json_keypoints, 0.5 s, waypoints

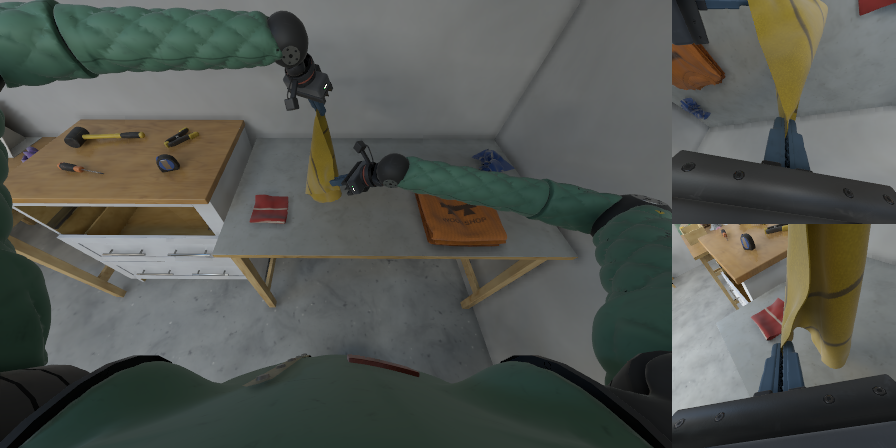R 684 3 1053, 39 75 -54, 88 -47 -1, 2. L 790 44 1232, 42 -26 -87, 53 85 0, 2. Base. Head 0 53. Camera 139 -1 1553, 60 0 -80, 0 -100 0
{"right": {"points": [637.5, -86.1, 1117.3, 674.7, 8.5, 1052.7, 694.1, -1.8, 1052.5]}, "left": {"points": [739.4, 75.5, 1335.9, 795.4, 53.0, 1231.6, 783.7, 34.5, 1231.6]}, "base": [0.0, 0.0, 0.000], "head": [0.000, 0.919]}

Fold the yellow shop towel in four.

{"right": {"points": [591.8, -60.8, 1148.1, 643.6, 10.5, 1066.1, 657.9, -3.5, 1065.4]}, "left": {"points": [745.9, 56.9, 1328.8, 793.6, 44.6, 1218.9, 785.1, 26.4, 1219.1]}, "base": [0.1, 0.0, 0.000], "head": [-0.001, 0.919]}
